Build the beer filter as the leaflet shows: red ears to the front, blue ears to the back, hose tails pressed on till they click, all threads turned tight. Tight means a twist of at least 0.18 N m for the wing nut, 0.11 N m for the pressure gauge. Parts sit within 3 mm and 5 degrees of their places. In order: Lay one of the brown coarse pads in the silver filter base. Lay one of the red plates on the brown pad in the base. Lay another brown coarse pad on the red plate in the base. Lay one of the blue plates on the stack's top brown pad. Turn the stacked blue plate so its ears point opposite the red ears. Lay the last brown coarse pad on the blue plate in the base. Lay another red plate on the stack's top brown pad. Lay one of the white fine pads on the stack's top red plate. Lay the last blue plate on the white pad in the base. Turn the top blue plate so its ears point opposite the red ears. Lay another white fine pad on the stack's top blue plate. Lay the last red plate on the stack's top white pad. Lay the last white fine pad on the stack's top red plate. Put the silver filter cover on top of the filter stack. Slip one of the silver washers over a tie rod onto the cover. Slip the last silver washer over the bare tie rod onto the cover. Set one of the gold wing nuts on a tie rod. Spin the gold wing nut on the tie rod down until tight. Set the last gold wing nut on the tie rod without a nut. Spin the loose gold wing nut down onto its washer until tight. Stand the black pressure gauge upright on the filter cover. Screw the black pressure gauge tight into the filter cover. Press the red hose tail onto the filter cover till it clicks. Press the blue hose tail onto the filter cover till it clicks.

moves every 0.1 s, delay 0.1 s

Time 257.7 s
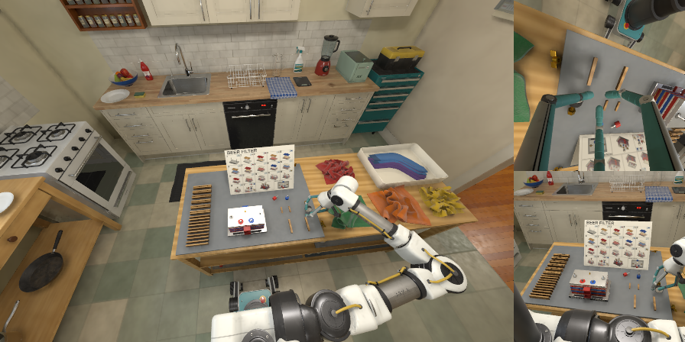C552 R577724352466594501406466505026t500480699i517510699m483510699e644655270

R562539485501478507500
R554537486500481506500
R545532488500484505500
R530522491500489503500
R518513494500493502500
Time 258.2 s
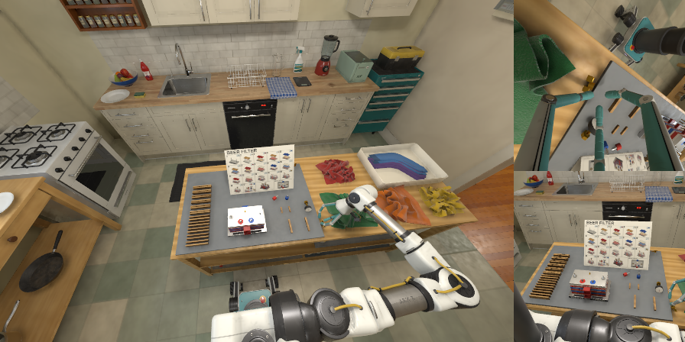C552 R596737347459591492411458482026t500480699i517510699m483510699e645656264

hold
hold
hold
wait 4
R499498500
hold
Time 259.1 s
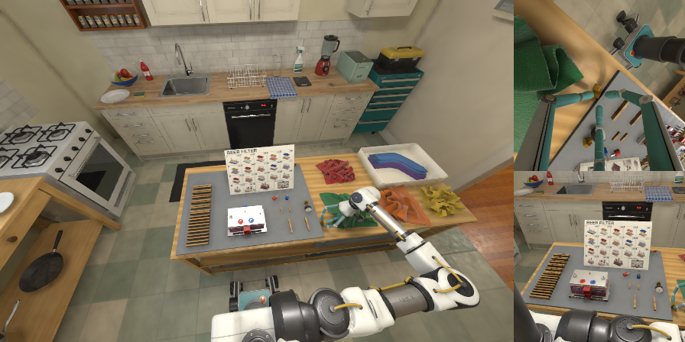C552 R599739347458590491412457480026t500480699i517510699m483510699e645656264

hold
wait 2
R499501499
R499505499
R499510499
R499514499500501499500
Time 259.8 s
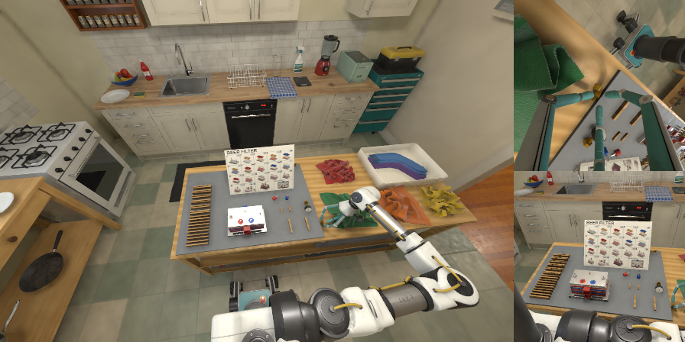C552 R599740347458590491412457480026t500480699i517510699m483510699e645656264

R499516499
R499515499
R499511499
R499506499
R498505499
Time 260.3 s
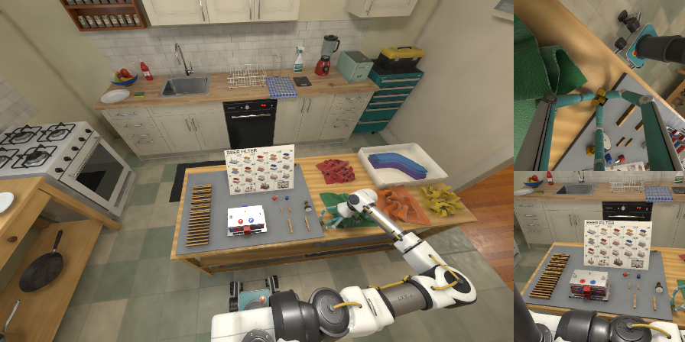C552 R599745347459591491411458480024t500484698i517510699m483510699e644657266

Rt500501502i495497500m505497500
R497504499t500507502i491494500m509494500
Rt500499501i495496499m505496499
Rt500502498i490493496m509493496
Rt500502498i490492495m510493495
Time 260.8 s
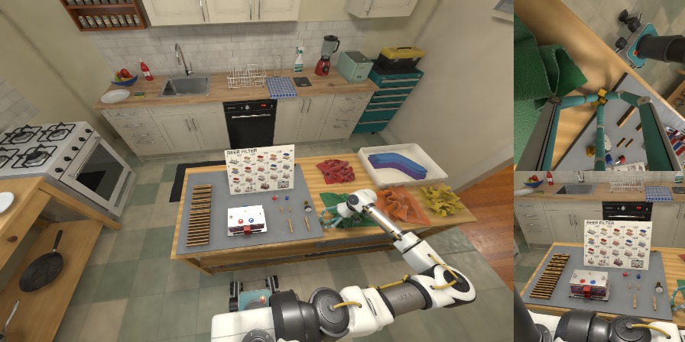C552 R599745348459591491411458480016t500490698i514510700m487509700e645657266

Ri489492496m510492496
Rt500504499i488492496m511492496
Rt500503499i486492496m512492496
Rt500504498i485491494m513491495
Rt500505498i484490494m514490494
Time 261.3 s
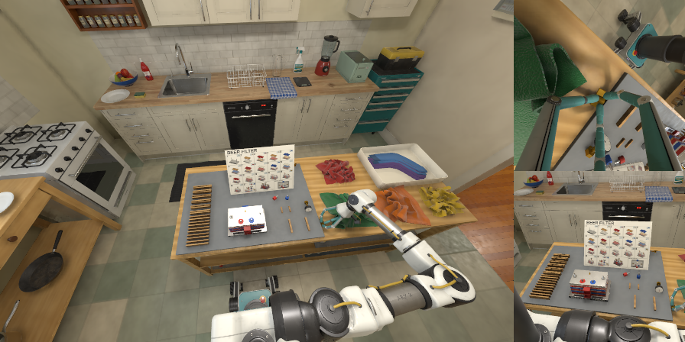C552 R599745348459591491412458480011t500493696i513508699m489508698e645657266

Rm515490494
Rm515492494
hold
R501500499
R501498499
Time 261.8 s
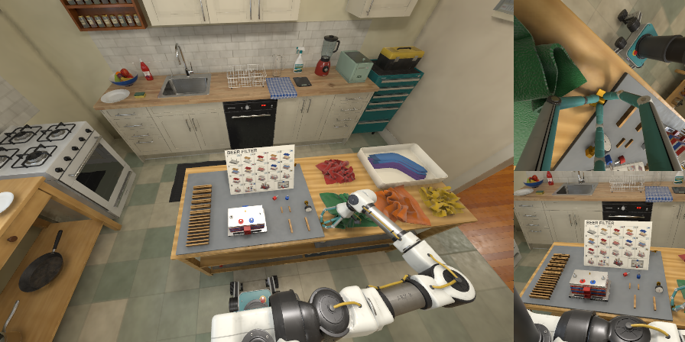C552 R599746348459591491412458480010t500493696i513507698m489507698e645657266

R499491499500502499500
R494482498500504498500
R482471498500510495500t500506498i484493495m514493495
R467462497500518490500t500502500i491499498m507498499
R452457497500526485500
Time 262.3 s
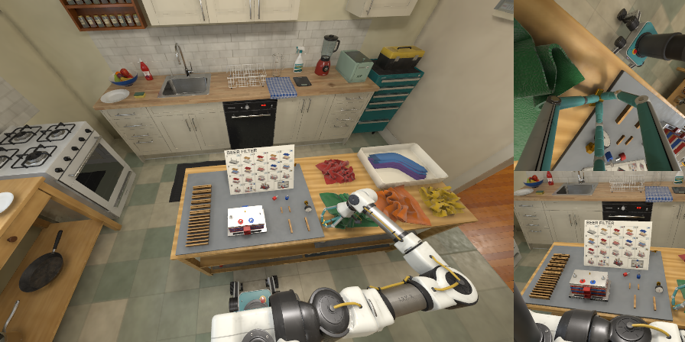C552 R596741347461592493409460485005t500493696i511504698m492504697e645656263

R441455496499532481500
R433456497497537479500t500504499i492495497m507495497
R429459499495539479500t500505499i491494497m509494497
R427463500493541479500t500497503i502501502m497501502e477498579
R425465501491543478500t500498501i499500500m501499500e464492596
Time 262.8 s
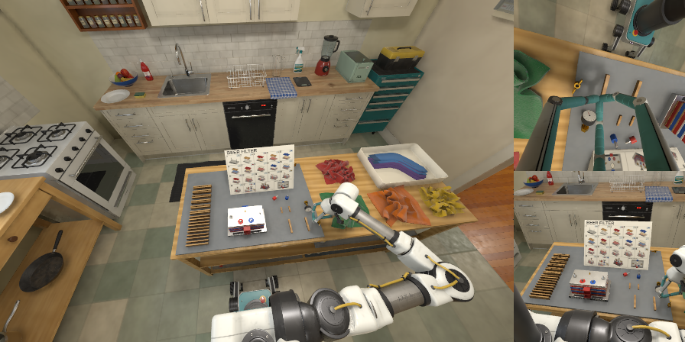C552 R575725347485599502405485527000t500494697i505502697m495503697e641657277

R437471501491537481500t500498502i502502502m497502502e461487587
R458481500494525487500t500502499i496498499m504498499e470489558
Rt500498501i502501501m498501501
Rt500499501
hold
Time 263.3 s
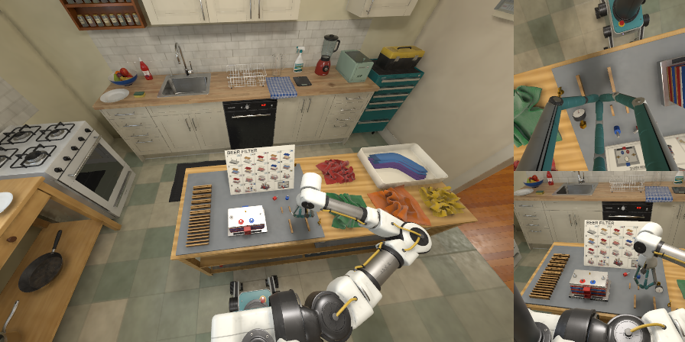C552 R558717347505600496421506561002t500491699i506503699m494503699e631653300

hold
hold
hold
R505501499500498500500t500495500i504503501m496503501
R512505499501496500500t500490500i509506501m491506501
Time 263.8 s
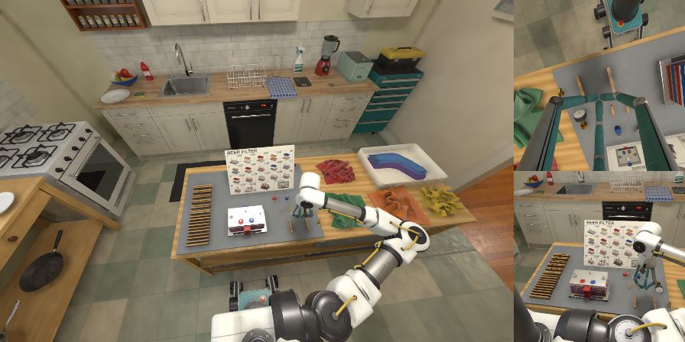C552 R558718347504600495421506562005t500491700i508504699m492504699e631654300

R525511499501493501500t500488499i511507500m489507500
R537517499502489501500t500492500
R547522499502486502500t500496500
R553525499502485502500
R556526499502484502500
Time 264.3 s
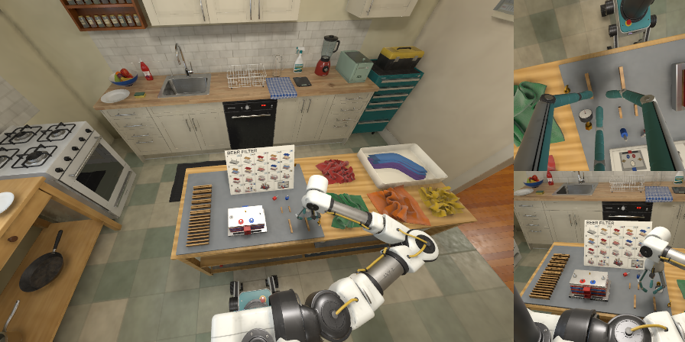C552 R570723347503600497415504552031t500478700i519511699m481511699e638656288

R557526500502484502500
R551523500502485502500
R542519499502487501500
R528512499
R516506499501495500500
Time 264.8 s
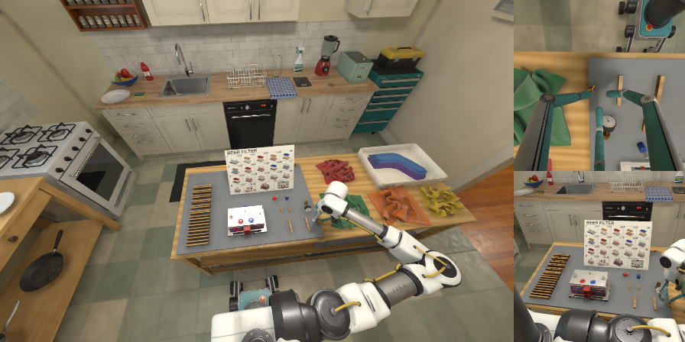C552 R589733348500600500406500534032t500478700i519511699m481511699e643657273

hold
hold
hold
R499499499
hold
hold
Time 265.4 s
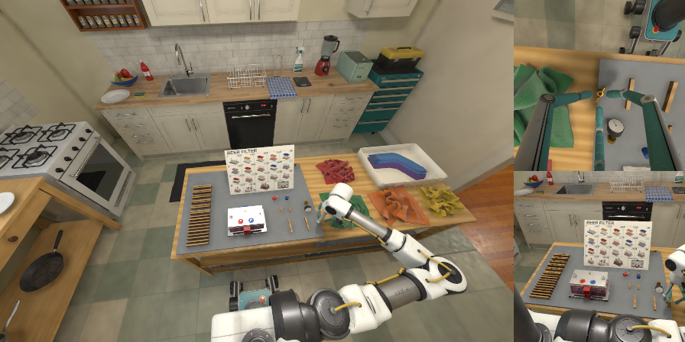C552 R592734348500600500405500531032t500478700i519511699m481511699e643657272

R498502499
R498506498
R498513498
R498517498
R498519499
R499517499
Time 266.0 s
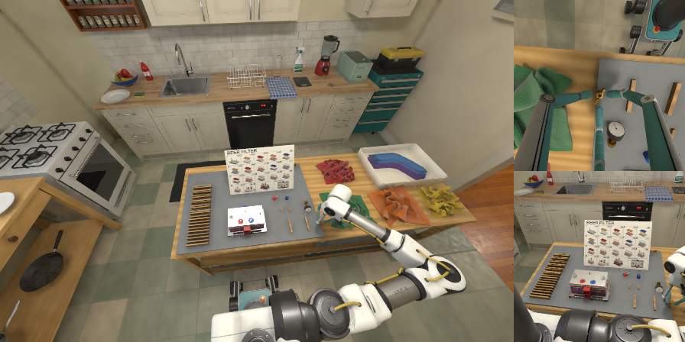C552 R592738348500600500405500531032t500478700i519511699m481511699e643658272

R499513499
R499508499
hold
hold
hold
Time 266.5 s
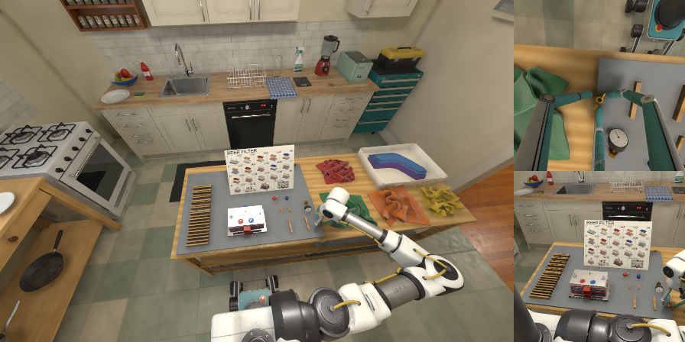C552 R592743348500600500405500531032t500478700i519511699m481511699e643658273

Rt500503500i498499500m502499500
Rt500505500i496498500m504498500
Rt500505500
Rt500505500i496498500m504498500
Rt500505500i497498500m504497500
Rt500505500i497498500
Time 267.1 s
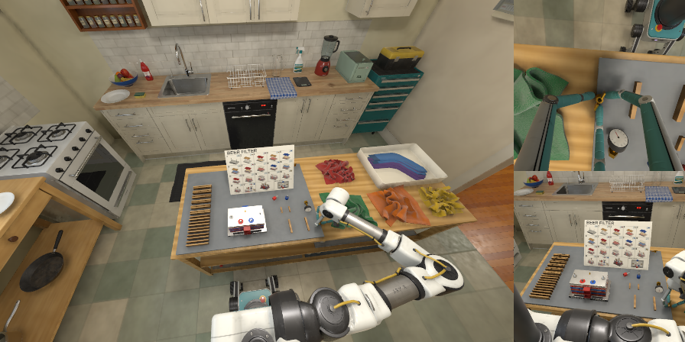C552 R592743348500600500405500531020t500484700i515509699m485509699e643658273

Rt500505500i497498500m504497500
Rt500501500i496497500m504498500
Rm499500500
Ri496497500m499500500
Ri495497500
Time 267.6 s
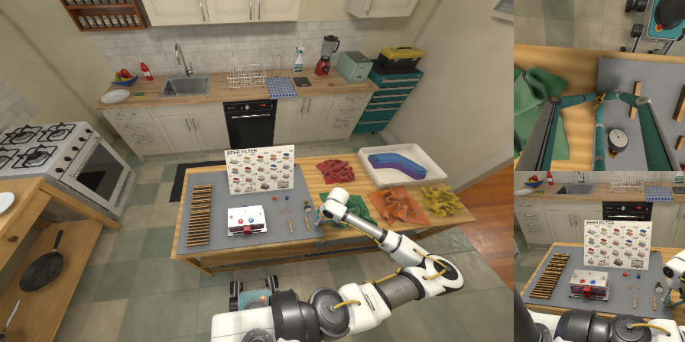C552 R592743348500600500405500531014t500486700i511507700m488507700e643658273

Ri495497500
Rt500506498i495496498m506496498
Rt500511496i491494495m513492495
Rt500514495i488492493m517490493
hold
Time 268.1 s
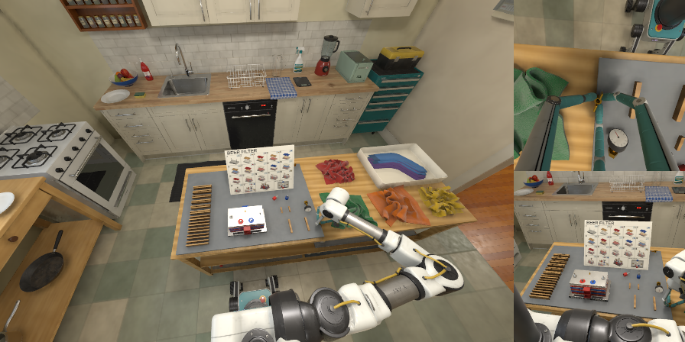C552 R592743348500600500405500531010t500488699i508505699m488507699e643658273

Rt500512496
Rt500509497i491495496m512491495
hold
Rm511490495
hold
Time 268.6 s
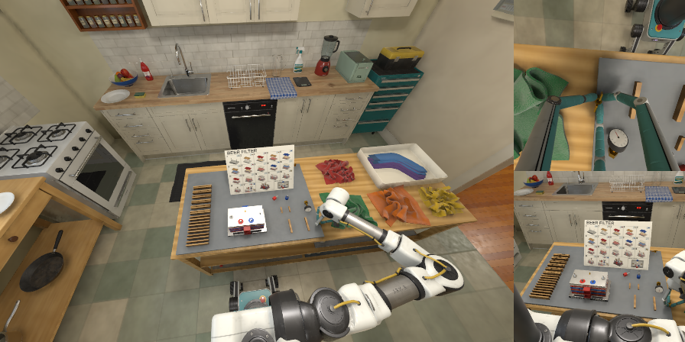C552 R592743348500600500405500531010t500489699i508505699m489508699e643658273

hold
R499496499
R498493499500499500500
R493484499
R486475498
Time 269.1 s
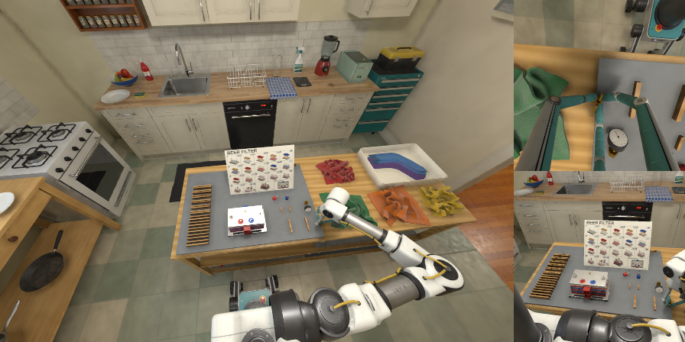C552 R592742348500600500405500531010t500489699i508505699m488507699e643658273

R471465498500498500500
R457459498500498500500
R445456498500497500500e490493533
R438457498500496500500e486494539
R434460498500496500500e482491545
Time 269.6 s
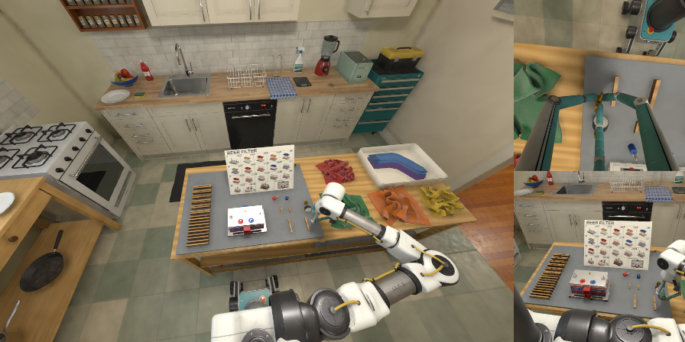C552 R578729348500600500404500529010t500489699i508505699m488507699e640656282

R431462497500496500500
R428465497500496500500i491496497m512489495
R426468497499495500500
R425470497499495500500e464487556
R424473497499495500500
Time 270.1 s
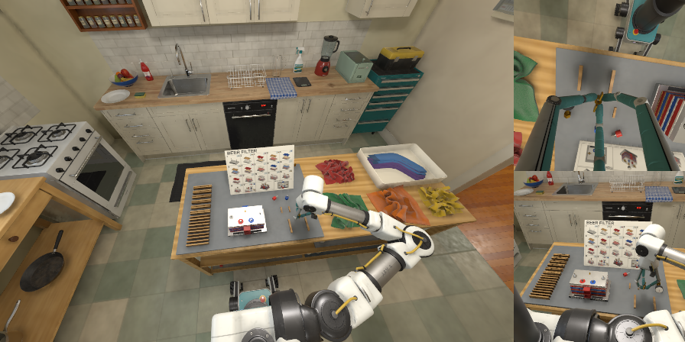C552 R552716347500600500403500523010t500489699i507506699m488507699e628654304

R424475497500496500500
R423478497500496501500
R422481497500495501500
R420484497500495501500e441485546
R420488497500495500500e438487543
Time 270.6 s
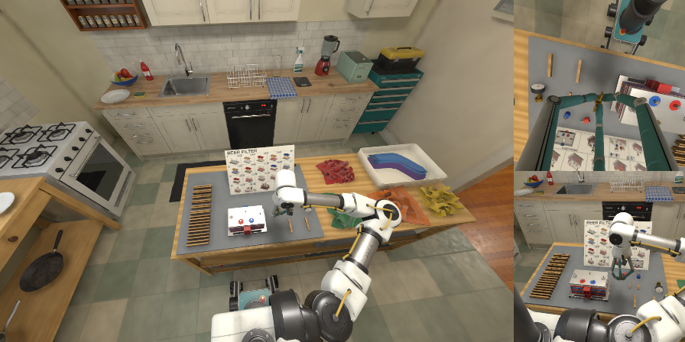C552 R523707346500600500401500517010t500489699i507506699m488507699e607648325

R420491496500495500500i493495497m513490494e433488539
R421494496e434492534
R422497496500496501500
R422502497500496501500
R423506497501495501500
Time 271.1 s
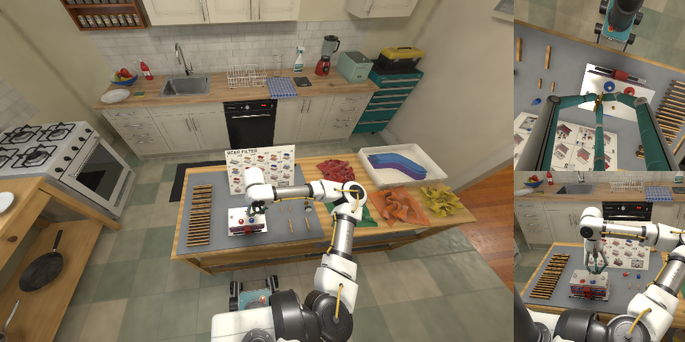C552 R493704344501600500401501511010t500488699i508505699m488507699e580643338

R429509497501495501500
R438510497501496501500
R456507497
R473504498
hold
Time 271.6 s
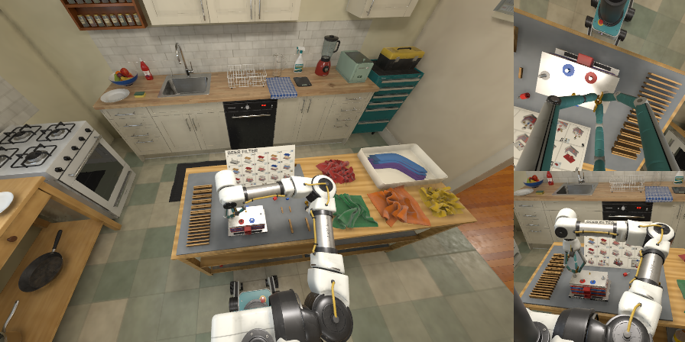C552 R470708343500600500400500506010t500488699i508505699m488507699e560645342

Rt499509497m513489494
hold
hold
hold
R499502498501499499500t499510497i494496498
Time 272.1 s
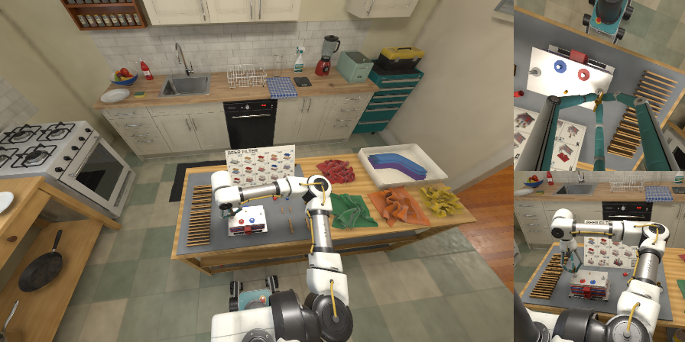C552 R468708343500600500400500506010t500488699i508505699m488507699e559645342

R498505497502499499500
R498509496503500499500
R497509496503500499500
R498508496
R498506497
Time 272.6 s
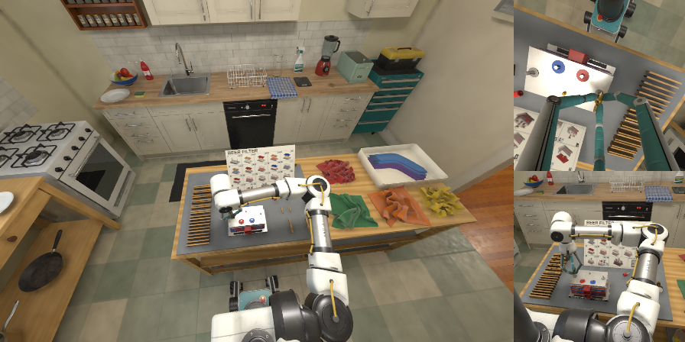C552 R468711343501600503400500505010t500488699i508505699m489507699e558646343

R499504498
R499504498
R499506498
R499509499501503500500
R499509499501518500500e500501500
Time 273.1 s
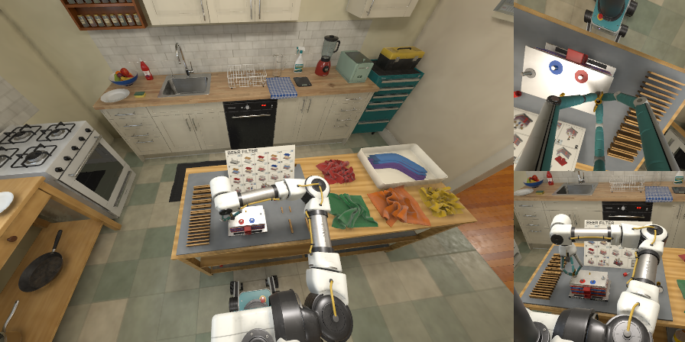C552 R467713343501600503400501505010t500488699i508505699m489507699e558647343

R498507500500536500500e498499500
R497503500500554500500t499510497m514488494e496496500
R497501501500565500500
R497501501500568500500t499511496i492498497m513487493
R498501501500563500500t499512496i490497497m515486493
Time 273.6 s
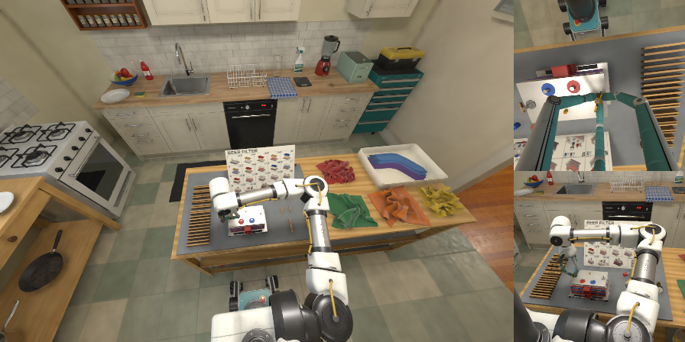C552 R467715343503600503424501564010t500488699i508504699m489507699e556646343

R498500500500545500500t499514495i488496495m516485491e499497500
R498500500500526500500t499514495i487495495m515485492
Rt499513495
Rt499513496i488496496
Rt499513496
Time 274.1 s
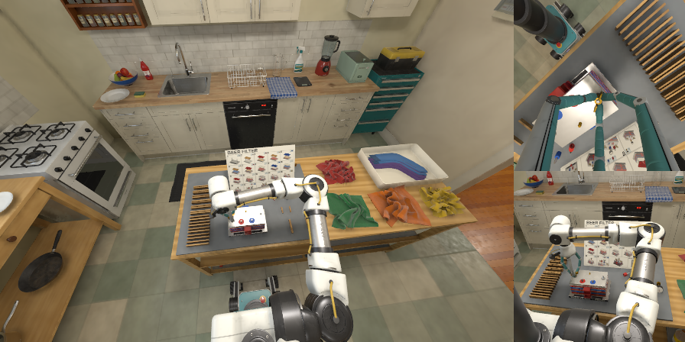C552 R467714343504600501455501589009t500488699i508504699m489506699e556644342

hold
Rt499510497i491497497m512489494
Rt500504499i497499499m504496498
Rt500499500i501500500m499500500
Rt500499500i501501500m499501500
Rt500498500i502501500m499501500
Rt500498500i502502500m498501500
Rt500495500i506504500m495502500
Rt500489500i512507500m490505500
